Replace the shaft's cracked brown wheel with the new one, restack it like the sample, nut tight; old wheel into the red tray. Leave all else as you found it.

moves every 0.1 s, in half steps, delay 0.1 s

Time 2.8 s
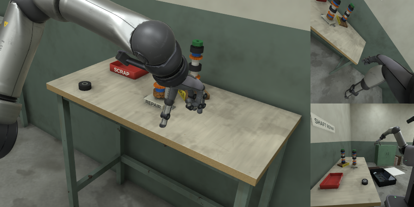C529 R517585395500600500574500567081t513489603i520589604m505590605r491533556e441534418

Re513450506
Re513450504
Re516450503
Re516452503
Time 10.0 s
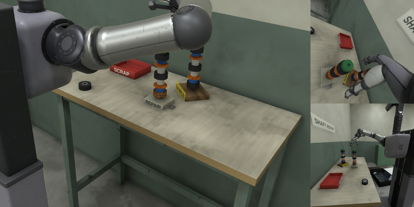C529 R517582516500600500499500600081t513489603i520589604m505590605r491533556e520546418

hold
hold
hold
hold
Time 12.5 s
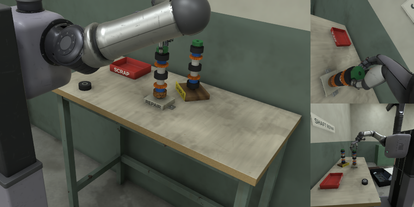C529 R510594521500600500522500597036t512514605i520562606m505562606r491533556e519540425

Rt501515497i499493498m500493497r500500499
R498502499500494500500t503531490i498485495m499486494r500500497
R498500499498464499500t505542482i498479493m499480491
R498500499498430499500
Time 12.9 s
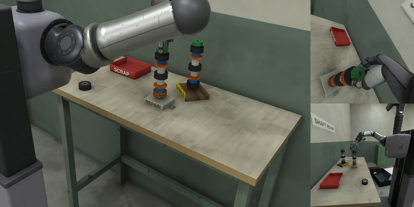C529 R510594521500600500522500598033t513515605i520561605m505561605r491534554e519540425

R497500501500402500500t504541481i498476492m500478491r500500498
R497498501502386501500t501540482i497475492r500500498
R497498503502380501500r500500498
R496498501502378501500t494539482r500500498
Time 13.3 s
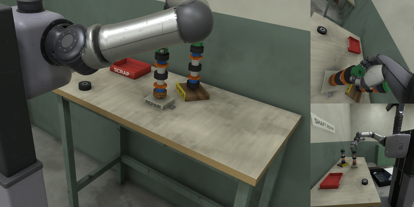C529 R510594521501600499473501596030t522518604i521561605m505559604r491534551e521544425

R494498498502376501500e517524568
R494498498501382503500t491539482m499481492r500501498
R496498499503414503500t493539482i497477492m499481492r500501498
R497498501501450503500t495538484i497479493
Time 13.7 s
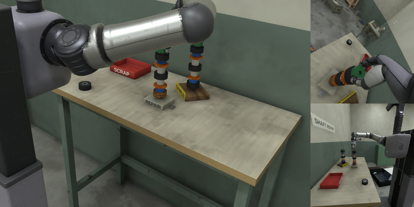C529 R509594521501600499420501561031t516517604i521560605m505560605r491534549e524548434

R499498502502478501500t497537485i497480494r500501498
Rt499536485i497481494m500480492
Rt500535486i496482494m499480492r500501499
Rt500534487i496483495m499481493
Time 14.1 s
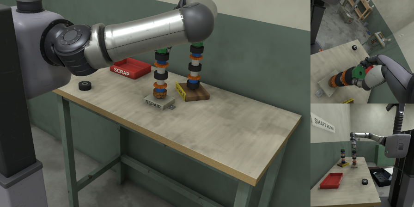C529 R509594520499600500412499548031t512516604i522559605m506561605r491535547e524549439

Rt500526492i497487497m499486495
R495498509t500509499i500495499m501495499
R488498517t501499500i501500500m501500500
R482498538499504497500t500499500i501502500m501502500
R477498560501508498500t499499499i500504500m500504500
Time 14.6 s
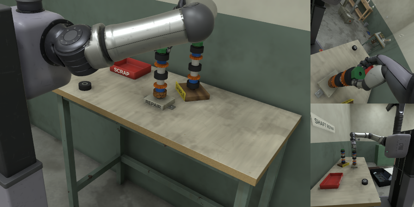C529 R509594521499600500412499548034t512513605i522559605m505561605r491536547e524548439

R465498565501512498500t498501499i500505500m500506500
R454498555501514498500t499499499i499511500m500512500r500499504
R442498526501514498500t502496500i498514500m500514500r500498505
R440496496500514500500m500509500r500498506
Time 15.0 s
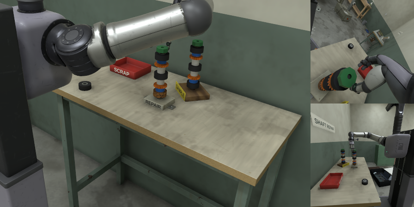C529 R505594530500600500414500552049t509505604i522565606m506567605r491535548e523546446

R452498466500514500500t505497501r500499505
R470498447500514500500t508498501
R499498441500516500500t512496501
R527500446498516499500t513491501
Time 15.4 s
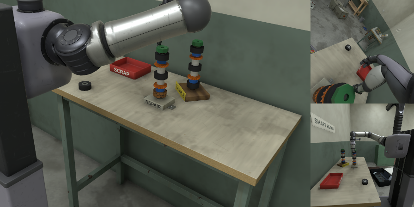C529 R498593528500600500418500557056t505508604i520576606m506576606r491533554e523544443

R554500473501516498500t508488500r500500501
R564502503500514500500t502488499
R554500536500514500500t498493498
R533498556499514497500
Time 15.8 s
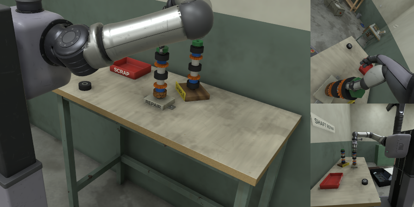C529 R503593522500600500423499564064t520499605i520576605m506576606r491533555e523546436

R504498560499514497500t495500499
R479498554501514498500t494504501e495490544
R455496536500514500500t494507501
R440496513500514500500t497509501
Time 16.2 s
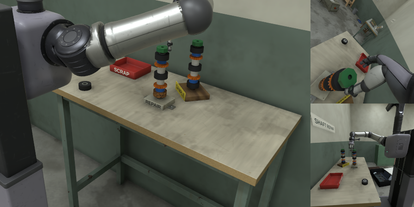C529 R507593530500600500428500569071t514493603i520576605m506576606r491533556e523544443

R441498480500514500500t501510501
R456498453500514500500t506508501
R485498441500514500500t510504501
R516500442500514500500t512497501
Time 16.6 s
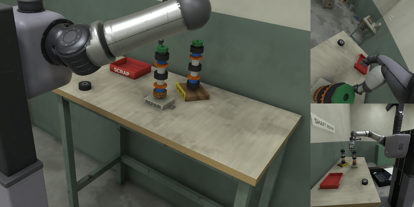C529 R500593531500600500432500574055t504508604i520576605m506576605r491533556e522542441

R543502461500514500500t509490500
R562502488500514500500t504487500
R561502521500514500500t497486500
R548502546500514500500t494488500
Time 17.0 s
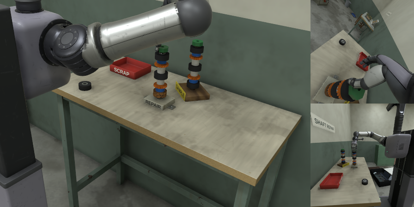C529 R503593523500600500438500579055t522509604i520576605m506576605r491533556e522544433

R521500561500512500500t490494500
R493500563501512498500t489501500
R463498545501512498500t491506500
R443498522501514498500t495508500e491480514
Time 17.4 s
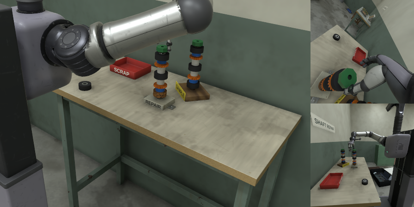C529 R509593530500600500444500583072t514492603i520576605m506576606r491533556e522542439

R440498490500514500500t500508501e494486486
R449498463500514500500t505507501e497492461
R473498446500514500500t510503502
R502500440500514500500t513496501
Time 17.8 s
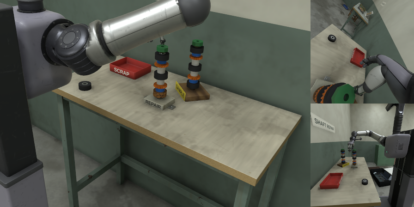C529 R502593533500600500449500586056t502508603i520576605m506576605r491533556e521540440

R534502452500516500500t512489501
R558504474500514500500t506485500
R565502506500514500500t499484499
R559500533500514500500t495488499
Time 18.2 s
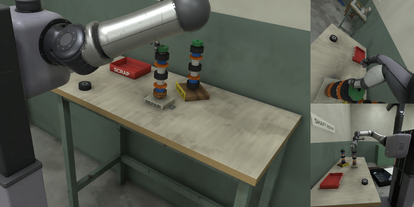C529 R504592525500600500456500590056t522508605i520576605m506576605r491533556e521541432

R533500554500512500500t494494499
R506500561500512500500t493500500
R473498552501512498500t492505501
R447498536501514498500t493509501
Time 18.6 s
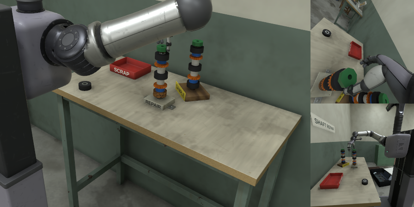C529 R512593530500600499463500593073t517491603i520576605m506576605r491533556e521540436

R437498506501514498500t499510501
R441498475500514500500t505508501
R463498451500514500500t510504501e494492452
R490500438500516500500t512497501
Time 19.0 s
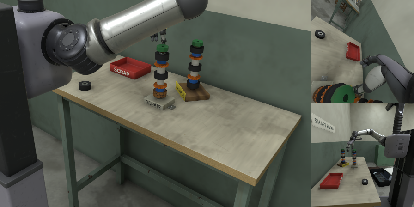C529 R505592534501600500469501595057t503507603i520576605m506576605r491533556e519535440

R524502444500516500500t510491501
R552502462500514500500t505486500
R566502491502514501500t498486500
R565500520502512501500t494488499
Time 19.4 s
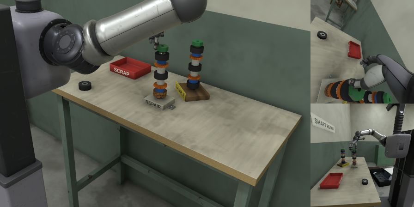C529 R505592526501600499477501597055t522508605i520576605m506576606r491533556e519536431

R545502545500512500500t490494500
R517500560500512500500t490501500
R484500558500512500500t491506500
R457498543500514500500t495508501
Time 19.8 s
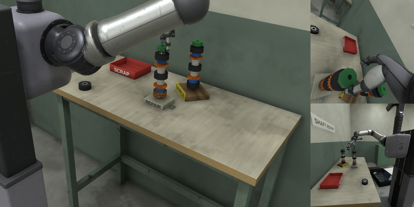C529 R513592529500600500483500599072t514492603i520576605m506576605r491533556e519536435

R441498513501514498500t500507501
R440498484501514498500t505505501e480468492
R455498457500514500500t510501501e483478466
R480500442500514500500t509495500e491492447
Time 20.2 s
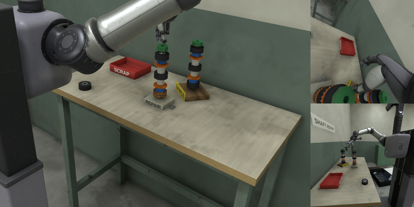C529 R507592535500600500490500599056t505508604i520576605m506576606r491533556e516530440

R513500443500514500500t506491500
R540500452502514501500t501490499
R538502457500514500500t497492499
R527502460500512500500t493496500
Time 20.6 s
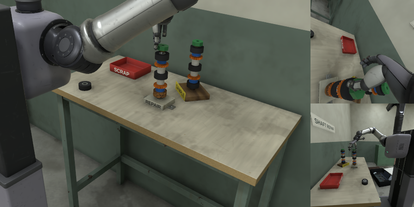C529 R506592526500600500498500600062t520502604i520576605m506576605r491533556e515530432

R509502471t494500500
Rt497502501
R496498492500502500500t499503501
R499498497
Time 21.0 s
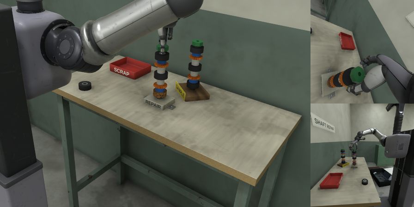C529 R510592521500600500503500600065t513499604i520576605m506576605r491533556e515531426

Rt500502500
hold
R497498501500494500500t500502500i499496500m500496500
R497498501500460500500t500510500i499489500m500488500e526544498
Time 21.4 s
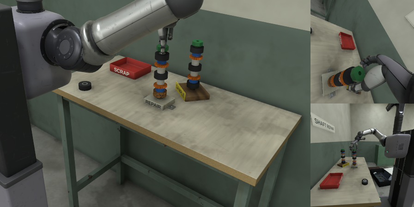C529 R510592521500600500503500600062t513502605i520576605m506576605r491533556e515531425

R497498501500430500500t500511500i500489500
R500500500500432500500t500510500i500489500m500488500
Rt500510500i500488500m500488500
Rt500510500i500494500m500494500
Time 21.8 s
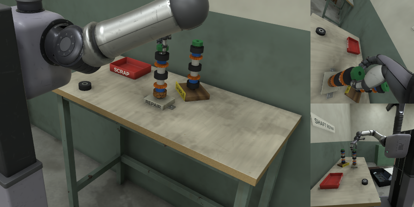C529 R510592521500600499477501597040t513512605i520565606m506564606r491533556e519538426

Rt500499499i500499499m500498499
Rt500504499i500498499m499497498r500500499
R498500499500492500500t501509499i499495499m499495498r500500498
R498494499500456500500t501512498i499494499m500494498r500500497
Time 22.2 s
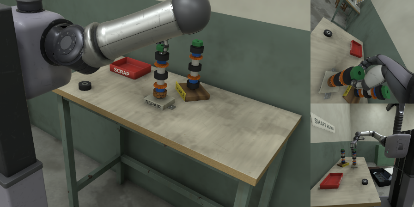C529 R510592521500600500469500595036t512513605i520561605m506561606r491533555e520540426

R498490499500420500500
R498490499500424500500t501512498i499492499m500492498r500500498
R496494501502450501500r500500498
Rr500500498
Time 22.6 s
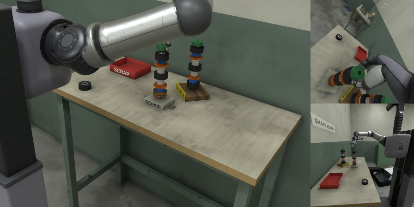C529 R510592521500600499442501582034t513515604i520561605m505561605r491533553e521542430

R496496499m500493498r500500498
hold
Rr500501498
R498496499
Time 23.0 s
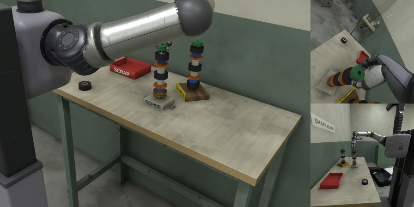C529 R510591521500600500434500576034t512514604i520560606m505560605r491533550e522543432

R498484499
R499470497r500501498
R506462487500502500500
R513464473500504500500
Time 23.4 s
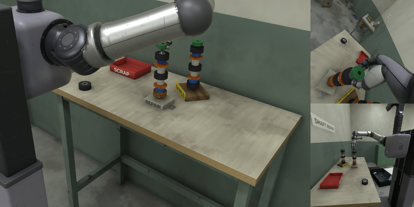C529 R510589521500600500435500576034t512514604i520560606m505560605r491535548e522542431

R529488448500508500500
R540520425498512499500
R544558417500518500500
R541588421500520500500
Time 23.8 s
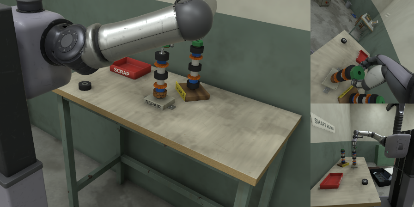C529 R514587514500600500437500578034t512514604i520560606m505560605r491535547e521545424

R533612435500522500500
R525624447498520499500
R519632458498520499500
R518634462498518499500
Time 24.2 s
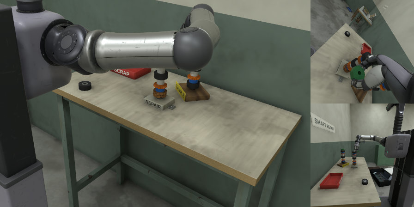C529 R520602503500600500447500585034t512514604i520560606m505560605r491535547e520557412

R518636464500518500500
R517634465500518500500
R516628469500516500500
R512618476501512498500
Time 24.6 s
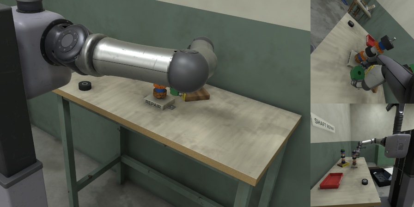C529 R523624497500600500456500590034t512514604i520560606m505560605r491535547e519566407

R507596485
R502570492501504498500
R501542498
hold
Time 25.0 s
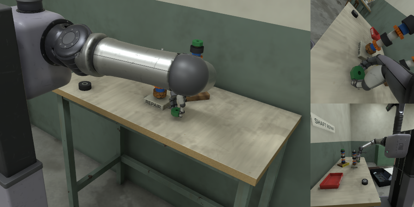C529 R525641494500600500460500592034t512514604i520560606m505560605r491535547e519567408

hold
hold
hold
R498498499t501509499i499494499m500496499r500501500
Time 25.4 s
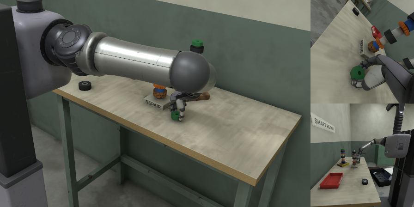C529 R525643493500600500461500592034t512514604i520560606m505560605r491535547e520567409

Rt500503500i500498500m500498500
Rt500499500i500501500m500501500r500499500
R499494502t500498500i500502500m500502500r500499500
R500468506499500502500t500497500i500504500m500503500
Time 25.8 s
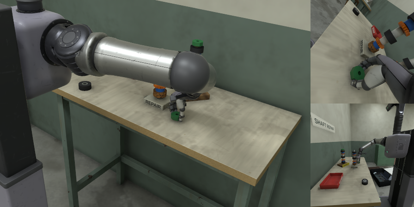C529 R525643493500600500461500592036t512513605i520561606m505561606r491536547e520567408

R502436513497500503500t500496500i500504500m500504500
R509410532495500509500t500490500i500513500m500513500r500499504e507482513
R514398550493500515500t500490500i500514500m500514500
R515392567492500520500t500494499i500510499r500499505
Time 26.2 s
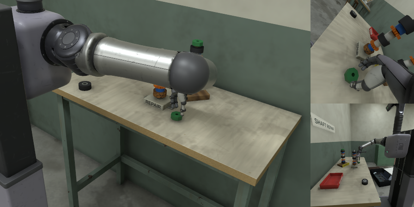C529 R525636495499600499461500592047t512508605i520567606m505567606r491535548e520566408

R511388579491500522500t500498500r500500505
R504388583488500524500
R495388584490500524500
R482390584491500522500r500500501
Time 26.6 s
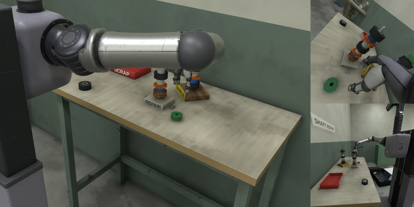C529 R528619506487599494461500592063t512501605i520577605m505577606r491534554e523557420

R472394583491500522500
R460406575491500522500
R451424562492500520500
R442454539
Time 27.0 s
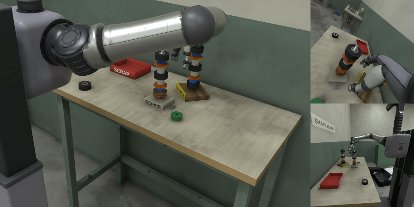C529 R524602519475596489461500592063t512502605i520577605m505577606r491534555e524548434

R437482514
R437504493
R443516482499500502500
R459514485
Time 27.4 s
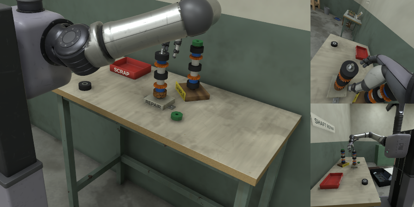C529 R515597523469594487461500592063t512502605i520577605m505577606r491534555e523545437

hold
R489504496
hold
R498500499
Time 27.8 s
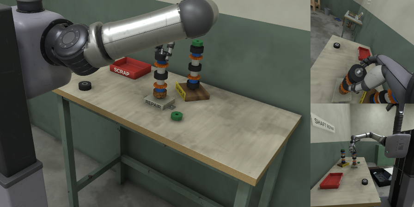C529 R510599521469594487461500592063t512502605i520577605m505577606r491534555e523545435

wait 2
Rt500507499i500491500m500492499
R497496501t500511499i500487500m500489499
R497498501t500511500i500488500m500488500
Rt500507500i500497500m500492500
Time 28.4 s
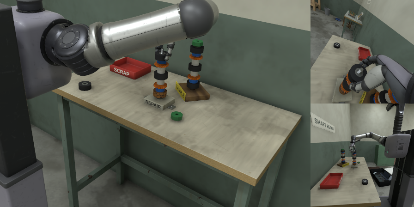C529 R510599521468594487461500592050t512507604i520570605m505571605r491534555e523545435

Rt501504500m500501500
R498496499t501509499i499497499m500500499r500500498
R498472499t501512499i499495500m500498499
R498450499t501511499r500500497
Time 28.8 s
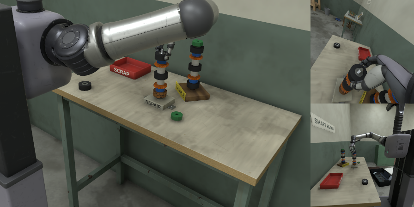C529 R510599521468594487461500592045t512510604i520567605m505568605r491534555e523545435

R496450501t501512499i499492499m500494499e496492492
Rr500500498
Rr500500498
Rr500500498
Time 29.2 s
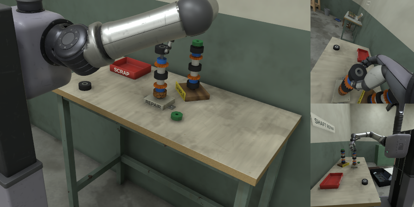C529 R510593521469594487461500592044t512511604i520567605m505567605r491534552e522543434

hold
Rr500501498
R498494499
R498480499
R503464499r500501498
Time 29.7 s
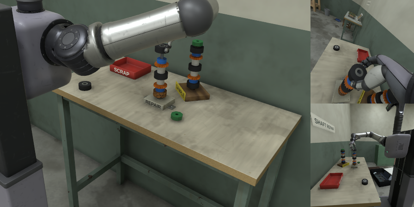C529 R510592521468594487461500592044t512510604i520567605m505566605r491535549e522544434

R513458492
R531466482
R556498467
R577534455
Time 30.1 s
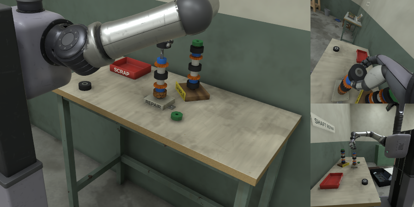C529 R512587520469594487461500592044t512510604i520567605m505566605r491536547e522542433

R584574451
R581602454
R574618456
R572624457t500513498r500501500
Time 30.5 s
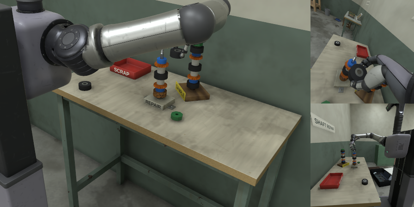C529 R525596513468594487461500592044t512510604i520567605m505566605r491536547e523548430

R572626457
R570626457
R569626459
R567624460
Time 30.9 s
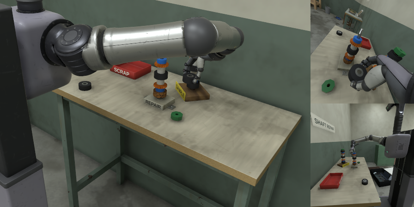C529 R536616506468594487461500592043t512511604i520567605m505566605r491537547e525555430

R559616466
R544606472
R526588483
R511568491
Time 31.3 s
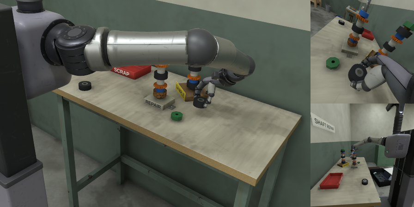C529 R546635500468594487461500592043t512511604i520567605m505566605r491537547e527563436

R503542497
hold
hold
hold
